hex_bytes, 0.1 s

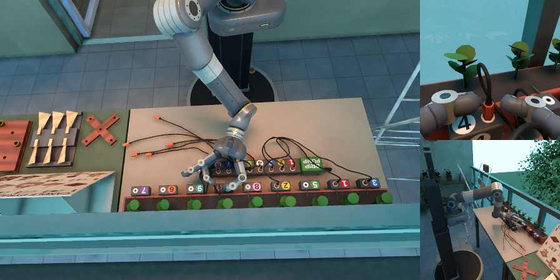R -31 899 237, -33 21 -92, -94 0 33, 22, tips 0 -24 159, 30 117 163, 0 22 160, -30 123 158. Base. Camera 1009, -6 91 41, 100 7 0

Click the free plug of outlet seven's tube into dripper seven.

800800800800800800D72800800800800800800800800800800800800800800800
